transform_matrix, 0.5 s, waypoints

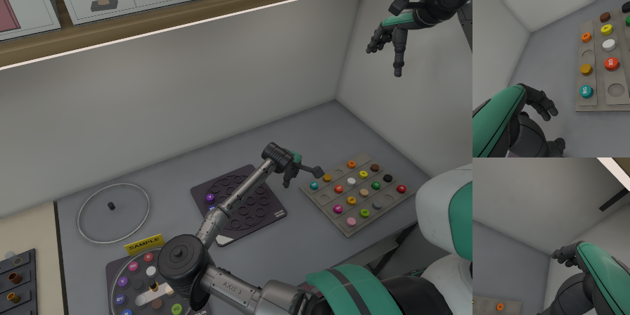R 570 -133 423, 0 0 -100, 100 0 0, 96, tips 15 -12 123, 21 106 124, 4 106 125, -13 107 122, -28 104 102. L 530 94 74, 0 1 -100, -76 65 0, 34, tips 15 -22 124, 23 -71 125, 6 -72 125, -10 -40 66, -21 -39 59. Base. Camera -14 377 821, 66 -14 -73, -24 -97 -3
right matrix: 0.001 1.000 -0.002 0.570 1.000 -0.001 -0.001 -0.133 -0.001 -0.002 -1.000 0.423; gripper: 0.096; thumb: 0.015 -0.012 0.123; index: 0.021 0.106 0.124; middle: 0.004 0.106 0.125; ring: -0.013 0.107 0.122; little: -0.028 0.104 0.102
left matrix: -0.649 -0.760 0.002 0.530 -0.760 0.649 0.006 0.094 -0.006 0.002 -1.000 0.074; gripper: 0.034; thumb: 0.015 -0.022 0.124; index: 0.023 -0.071 0.125; middle: 0.006 -0.072 0.125; ring: -0.010 -0.040 0.066; little: -0.021 -0.039 0.059
base: 0.000 0.000 0.000

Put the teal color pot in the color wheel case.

right matrix: 0.000 1.000 -0.001 0.570 1.000 0.000 0.000 -0.133 0.000 -0.001 -1.000 0.424
left matrix: -0.643 -0.766 0.002 0.520 -0.766 0.643 0.006 0.010 -0.006 0.003 -1.000 0.050; thumb: 0.014 -0.023 0.124; middle: 0.006 -0.071 0.125; little: -0.021 -0.039 0.060
